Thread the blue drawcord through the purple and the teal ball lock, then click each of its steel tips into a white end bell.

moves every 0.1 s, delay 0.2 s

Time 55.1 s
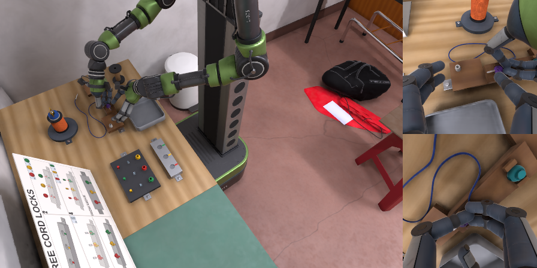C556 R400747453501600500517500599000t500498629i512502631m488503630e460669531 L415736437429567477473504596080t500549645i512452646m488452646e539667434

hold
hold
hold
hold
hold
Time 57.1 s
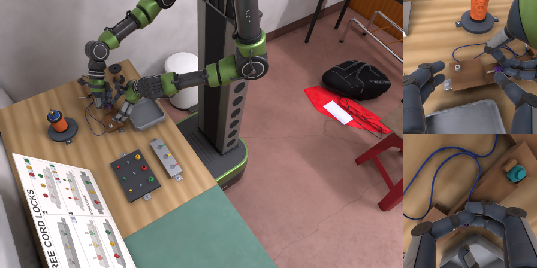C556 R400747453501600500517500599000t500498629i512502631m488503630e460669531 L415736437429567477473504596080t500549645i512452646m488452646e539667434

hold
hold
hold
hold
hold
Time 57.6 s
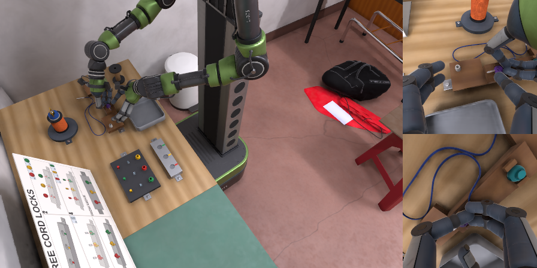C556 R400747453501600500517500599000t500498629i512502631m488503630e460669531 L415736437429567477473504596080t500549645i512452646m488452646e539667434

hold
hold
Rt500507495i500494496m500494496
Rt500501497i500500498m500499498
Rt500491500i500509500m500508500
Rt500485501i500514500m500513500
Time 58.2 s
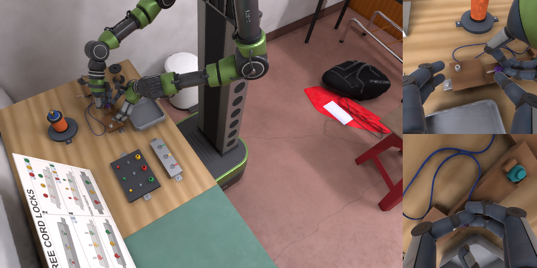C556 R400747453501600500517500599000t500497629i512503630m488503630e460669531 L415736437429567477473504596080t500549645i512452646m488452646e539667434

Rt500485502i500513501m500513501
Rt500485503
Rt500486503
Rt500486504
Rt500486505
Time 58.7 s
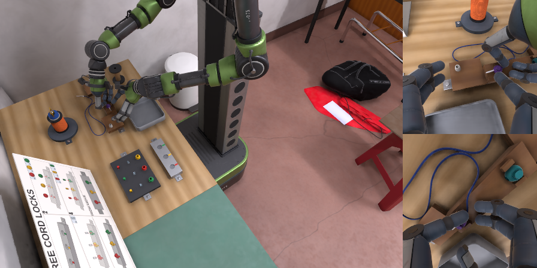C556 R400747454501600500517500599011t500488626i512516631m488516631e460669532 L415736437429567477473504596080t500549645i512452646m488452646e539667434

Rt500486506
Rt500485507
R499498496t500484507
R499496497t500483508
R497491498500500501500t500482508
R495485498499498502500
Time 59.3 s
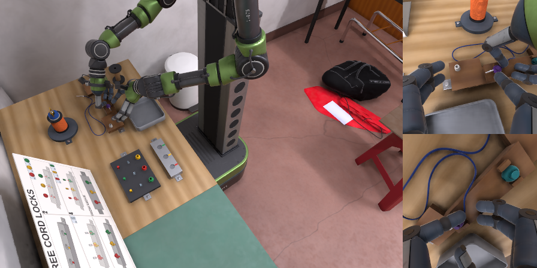C556 R400747455501600500517500599016t500484628i512517631m488517631e461669532 L415736437429567477473504596080t500549645i512452646m488452646e539667434

R492480498496492505500t500484506
R492482502494484507500t500493502
R490483505491475510500t500508497
R489486506490468513500t500512496
R487487506491464515500t500511497
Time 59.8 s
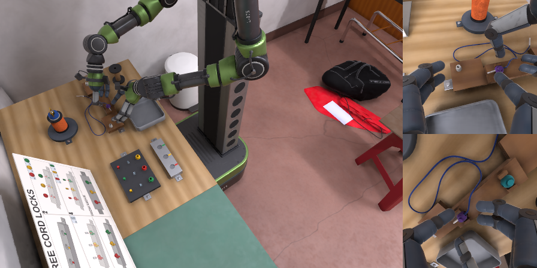C556 R397740455494600493502507600029t500471633i512517631m488517631e463669533 L415736436429567477473504596080t500549645i512452646m488452646e539667433

R486488505494462515500t500506498
R485488504497461516500
R484488503500461516500
R483490504503461517500 L500500500
R483492505506461517500 L499500502
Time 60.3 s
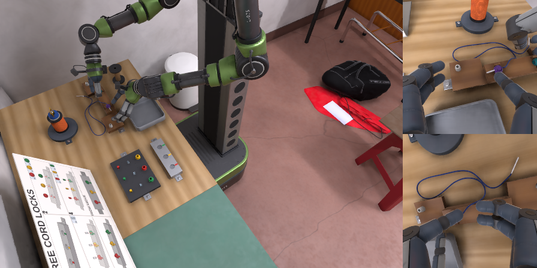C556 R391735457481596478448509585018t500482630i512517631m488517631e463669531 L415736437429567477473504596080t500549645i512452646m488452646e539667434

R482494507508462517500 L498499506
R481496509511463517500 L497498510
R480498509513463518500 L495498514
R480499510515464517500 L494498516
R480499510516464517500 L493498518
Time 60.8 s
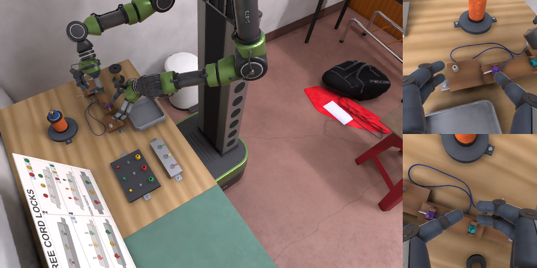C556 R381733460468592475410480539018t500482630i512517631m488517631e457670526 L413736440430567477473504596080t500549645i512452646m488452646e538667433

R480499510518465516500 L493498518
R481499509519465516500 L493497518
R484501509520466515500 L493497519
R487502508520465514500 L493497519
R490504507521465513500 L492497519
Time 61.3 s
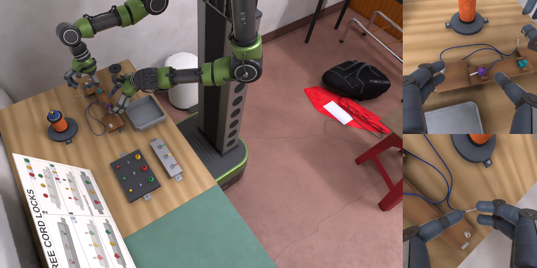C556 R373733464459589480412455484018t500482630i512517631m488517631e451670522 L410735447430567477472504596080t500549645i512452646m488452646e535668431

R492505506521465512500 L493497519
R494506506522465510500 L493498519
R494506506522465509500 L493498518
R495506506522464508500 L493498518
R495506506521464507500 L493497518
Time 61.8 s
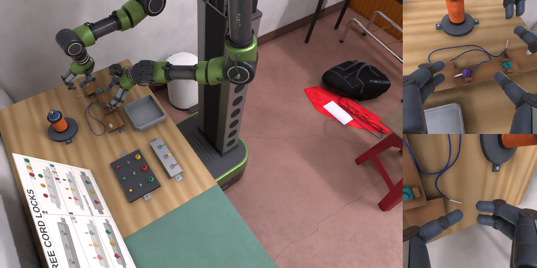C556 R369736466454587484442457431018t500482630i512517631m488517631e449670520 L406735455430567477473504596080t500549645i512452646m488452646e530669430

R496507506521463506500 L494497516
R497507505520463504500 L495498513
R498508504520462503500 L498499508
R499509503519462501500 L499499505
R500510503518462499500 L500499502
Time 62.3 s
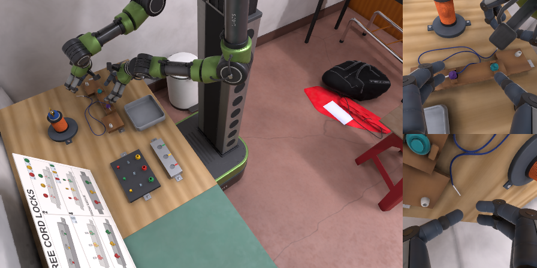C556 R367739468457589485492479403018t500482630i512517631m488517631e449670520 L404734460429567477473504596080t500549645i512452646m488452646e526669430

R501510503516461497500
R500509503515462494500
R500508503514463492500
R499507503513466490500
R500506502510473491500
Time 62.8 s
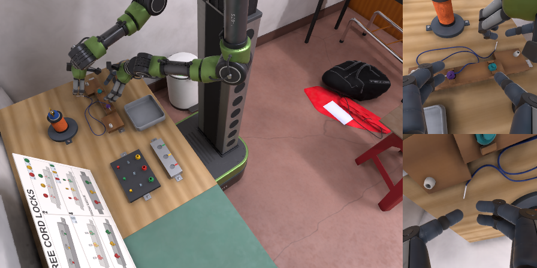C556 R367743469472595485544499410018t500482630i512517631m488517631e450670521 L404734461429567477473504596080t500549645i512452646m488452646e526669430

R500504502507482493500
R501502501504490496500
hold
hold
hold
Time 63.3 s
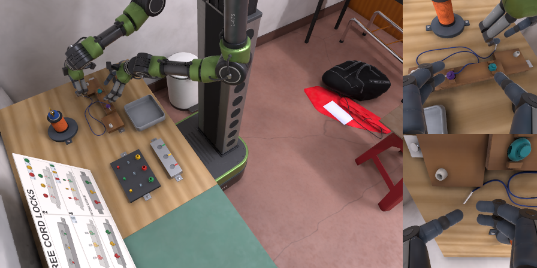C556 R367745470483598489563502422018t500482630i512517631m488517631e449670520 L403734460429567477473504596080t500549645i512452646m488452646e526669430

R501500500501500500500
R501504501502501497500
R501509501504502493500
R500515502506503489500
R501519502508503486500
R501519502507502488500
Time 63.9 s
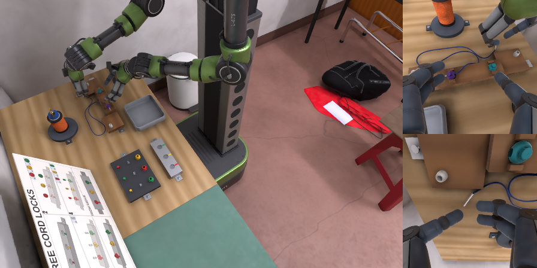C556 R368747470487599492562501421018t500482630i512517631m488517631e445670517 L404734461429567477473504596080t500549645i512452646m488452646e526670430

R501516501505501492500
R501511501503501496500
R501507501
R501504500
hold
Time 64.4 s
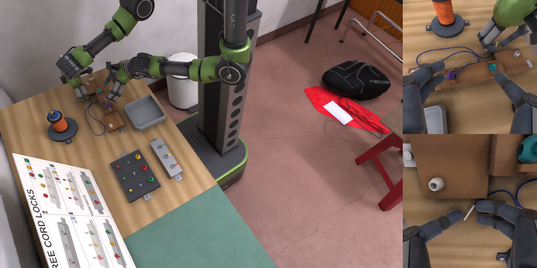C556 R368754471500600500560500420018t500482630i512517631m488517631e438668511 L403734460429567477473504596080t500549645i512452646m488452646e526669430

hold
hold
hold
hold
hold
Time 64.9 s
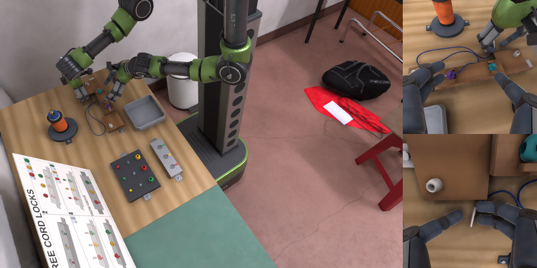C556 R368755471500600500560500420017t500482629i512517630m488517631e438668511 L404734460429567477473504596080t500549645i512452646m488452646e526669430

Rt500501500i500500501m500499500
Rt500505500i500495500m500495500
hold
Rt500505500m500495500
Rt500505501i500496501m500495500
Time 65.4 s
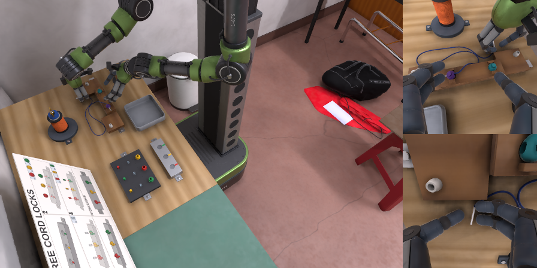C556 R368755471500600500560500420011t500486629i512514630m488514631e438668510 L404734460429567477473504596080t500549645i512452646m488452646e526670430

Ri500496501m500495500
Rt500505501i500496501m500495500
Rt500505500i500495500m500495500
Rt500505500i500495500m500495500
Rt500505500i500495500m500495500
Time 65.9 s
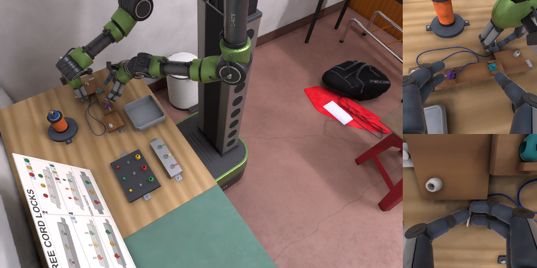C556 R368755471500600500560500420000t500492630i512508631m488507631e438668510 L404734461429567477473504596080t500549645i512452646m488452646e526669430

Rt500499500i500495500m500499499
Rt500499500i500495500
Rt500501499i500497499m500498498
Rt500505497i500498498m500496498
hold
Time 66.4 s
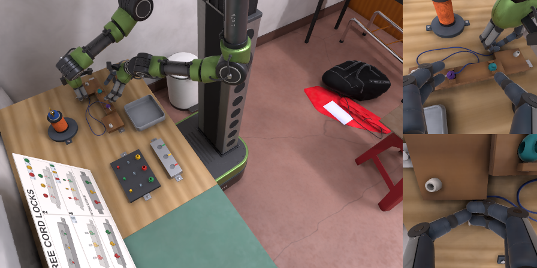C556 R368755470500600500560500420000t500493630i512504631m488505631e438668510 L404734460429567477473504596080t500549645i512452646m488452646e526669430

R501499501
R501497501t500505498m500495498
R501491501498500502500t500506497i500498499m500494497
R500484500497500505500
R500481500496500507500t500506496i500497498
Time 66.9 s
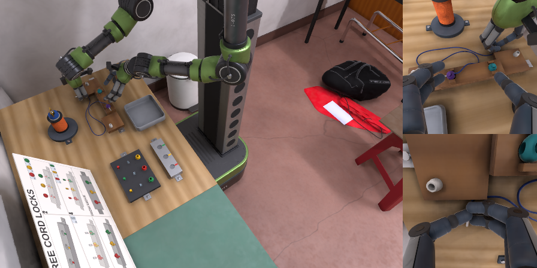C556 R368754471500600500560500420000t500495629i512504630m488505631e439668511 L403734460429567477473504596080t500549645i512452646m488452646e526670430

R500481500496500507500m500494497
R501487500497500505500t500507496i500496498
R500492500498500503500
Rt500503498i500498499m500497498
hold
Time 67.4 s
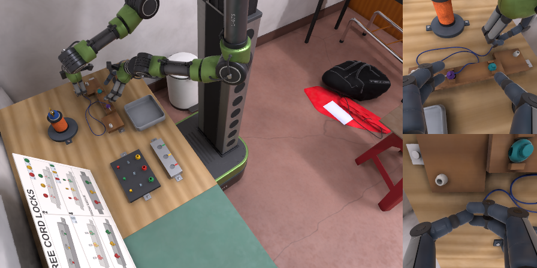C556 R367748471492600495559501420000t500497629i512504630m488504631e444669516 L404734461429567477473504596080t500549645i512452646m488452646e526669430

hold
Ri500498499
R501498500
R501494500e500494500 L501494501e500494500
R501487500e500487500 L501486501e500487500
R501481500e500481500 L501480500e500481500
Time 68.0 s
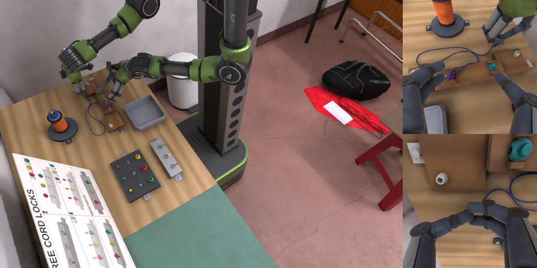C556 R367747470492599495559501420000t500497629i512504630m488504631e444669516 L404734460429567477473504596080t500549645i512452646m488452646e526669430

R501481500e500481500 L501481500e500481500
R501487500e500487500 L501488500e500487500
hold
hold
hold
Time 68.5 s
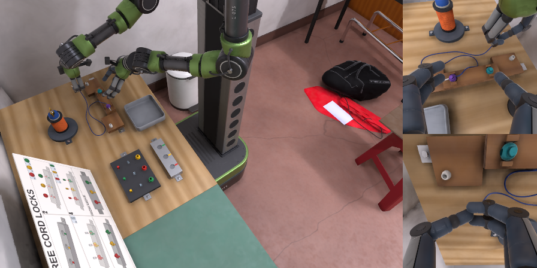C556 R367741470492599495559501420000t500497629i512504630m488504631e444663516 L404728461429567477473504596080t500549645i512452646m488452646e526663430

R501498501498503502500
R500498501497508504500
R500497502494516506500
R499496502492522508500
R499496502490528508500
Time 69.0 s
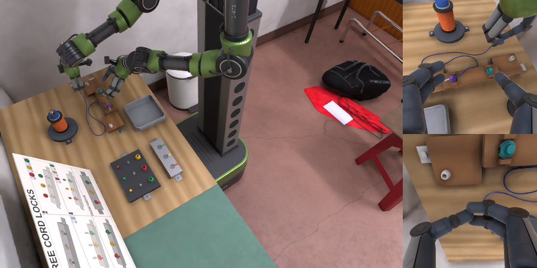C556 R367740470488599492553500415000t500497629i512504630m488504631e445663516 L403727461429567477473504596080t500549645i512452646m488452646e526663430

R498496502488531507500
R497495502487533505500
R497495502487533504500
R496495502487534502500
R497495502486533501500
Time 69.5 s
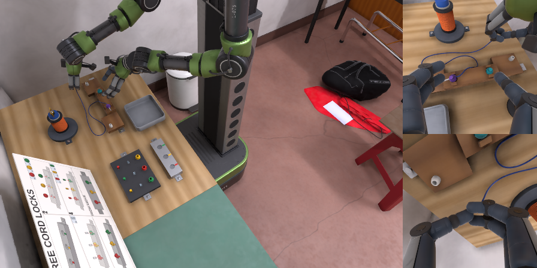C556 R365739471473595484512487402000t500497629i512504630m488504631e446663518 L404727461429567477473504596080t500549645i512452646m488452646e526663430

R497495502485533500500
R499496503484533499500
R501496504484533498500
R502497504484532498500
R503498504484532497500
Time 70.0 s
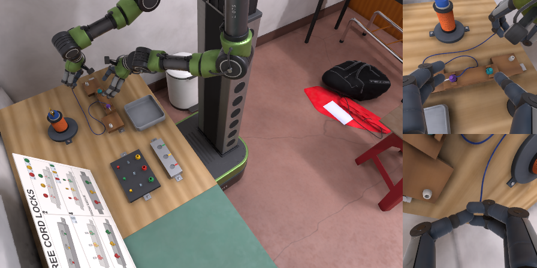C556 R364737472464591479462465415000t500497629i512504630m488504631e446663518 L403727461429567477473504596080t500549645i512452646m488452646e526663430

R503498504483532496500
R504499504483532496500
R504498504483532495500
R504498504483531495500
R504498504483531494500
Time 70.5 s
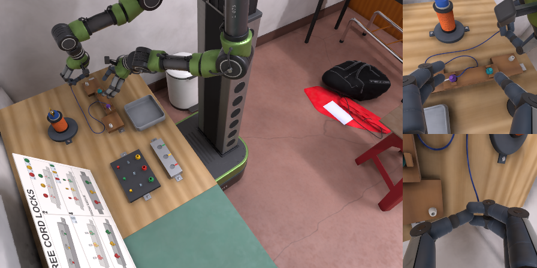C556 R365736473458588476427452452000t500497629i512504630m488504631e448664521 L403727461429567477473504596080t500549645i512452646m488452646e526663430

R506499504483532494500
R507499503484532494500
R509499503484532493500
R510499503485532492500
R510499503485532492500
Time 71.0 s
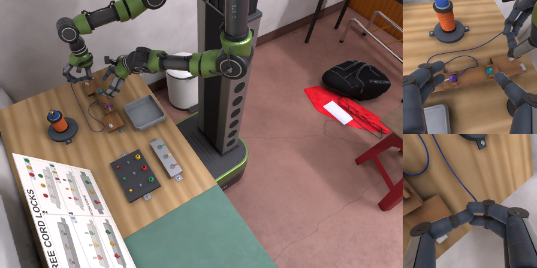C556 R367736474455586476412453496000t500497629i512504630m488504631e453664524 L403727461429567477473504596080t500549645i512452646m488452646e526663430

R511499502486532492500
R511499502487533492500 L501500500
R511499502488533491500 L501501500
R511500503489533491500 L502504500
R511501503490533491500 L502507500
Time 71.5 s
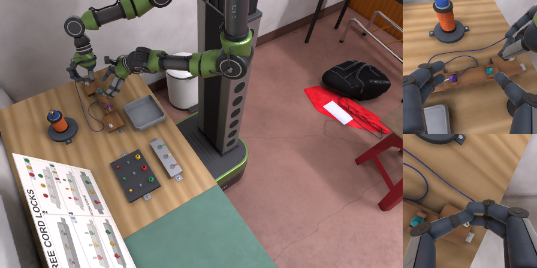C556 R371736475456588481419470550000t500497629i512504630m488504631e459663526 L403728460429567477473504596080t500549645i512452646m488452646e526663430

R510502503491534491500 L501509501
R509502503493534490500 L501510501
R510503503494534490500 L501510500
R509504503496534490500 L501510500
R509505503497535490500 L501508500
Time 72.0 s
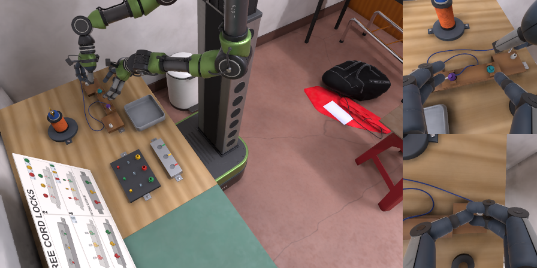C556 R375737477462592492451487586000t500497629i512504630m488504631e465663528 L404732461430567477473504596080t500549645i512452646m488452646e525663430

R509504503499535490500 L501505500
R509504503502534489500
R508504502504533488500
R508505502505529489500
R508507502505524490500
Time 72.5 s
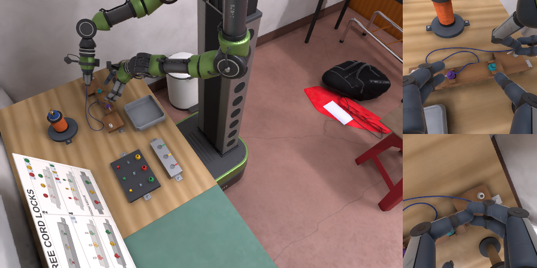C556 R379740479478597510495489599000t500497629i512504630m488504631e465662530 L404734461429567477473504596080t500549645i512452646m488452646e524663431

R510509502504516493500
R510510502502510496500
R509509502
R508507502
hold
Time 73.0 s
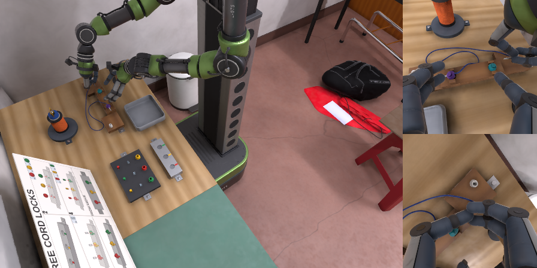C556 R382743480488598517513484598000t500497629i512504630m488504631e463663530 L404734460429567477473504596080t500549645i512452646m488452646e524663431

hold
hold
R501500500500500499500
hold
hold
hold
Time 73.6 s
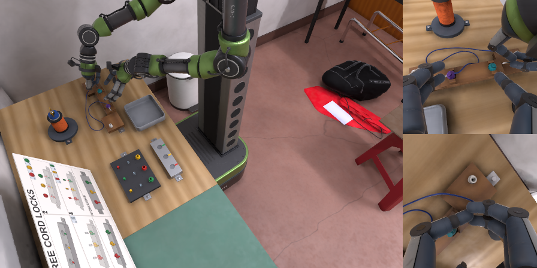C556 R383744480489598517514484598000t500497629i512504630m488504631e463663530 L404734461429567477473504596080t500549645i512452646m488452646e524663431

R501500500501499500500 L496501499499500501500
R501500499503499500500 L491502497498501501500
R501501498505498499500 L484505495496502501500
R502501497506497498500 L480507494495503501500
R502502496507497498500 L481508495495503501500
